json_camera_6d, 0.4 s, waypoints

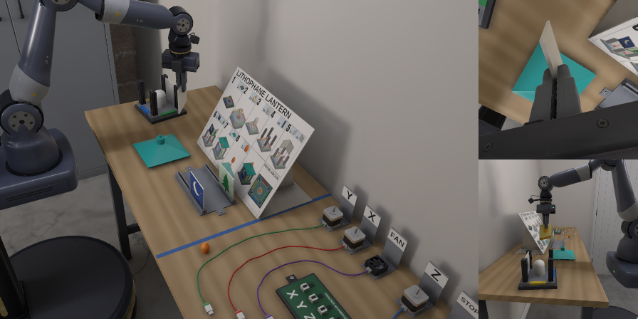R -188 -236 1401, -5 78 62, 98 15 -11, 2. Base. Camera 850, 5 -80 -59
{"arm": {"position": [-0.188, -0.236, 1.401], "rotation": [0.181, -0.605, 0.775, 0.982, 0.148, -0.114], "gripper": 0.002}, "base": [0.000, 0.000, 0.000]}

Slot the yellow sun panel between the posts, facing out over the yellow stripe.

{"arm": {"position": [-0.265, -0.341, 1.485], "rotation": [0.577, -0.503, 0.644, 0.817, 0.378, -0.436], "gripper": 0.000}, "base": [0.000, 0.000, 0.000]}
